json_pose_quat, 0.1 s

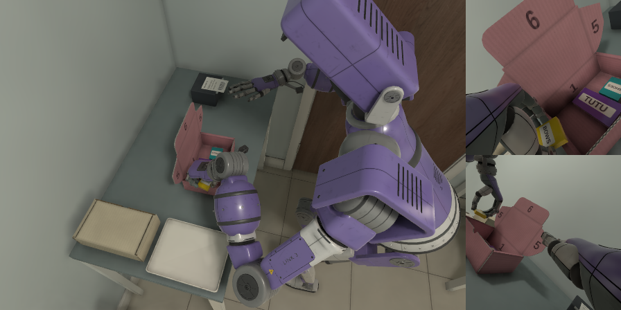R 440 -287 836, 44 35 -82, 64 52 57, 28, tips 55 104 74, 26 141 101, 4 153 102, -18 145 97. L 472 94 838, 0 0 -100, -99 13 0, 35, tips 14 -21 124, 21 -71 126, 4 -72 125, -13 -66 121. Base. Camera 236 501 1670, 18 -53 -83, -95 -32 -1
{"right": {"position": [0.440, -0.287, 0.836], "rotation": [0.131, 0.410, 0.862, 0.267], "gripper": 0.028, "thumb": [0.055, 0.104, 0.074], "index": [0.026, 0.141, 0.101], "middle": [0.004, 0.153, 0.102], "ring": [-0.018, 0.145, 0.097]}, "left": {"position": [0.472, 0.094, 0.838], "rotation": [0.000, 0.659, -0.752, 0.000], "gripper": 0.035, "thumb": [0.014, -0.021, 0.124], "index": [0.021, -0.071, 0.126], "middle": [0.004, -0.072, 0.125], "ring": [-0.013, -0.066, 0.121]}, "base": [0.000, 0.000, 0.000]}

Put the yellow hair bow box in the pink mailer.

{"right": {"position": [0.440, -0.287, 0.837], "rotation": [0.131, 0.410, 0.862, 0.268], "thumb": [0.056, 0.104, 0.075], "index": [0.026, 0.140, 0.101]}, "left": {"position": [0.485, 0.061, 0.833], "rotation": [0.000, 0.713, -0.701, 0.000], "gripper": 0.020, "thumb": [0.015, -0.035, 0.121], "index": [0.020, -0.061, 0.124], "middle": [0.004, -0.068, 0.124], "ring": [-0.012, -0.066, 0.121]}}
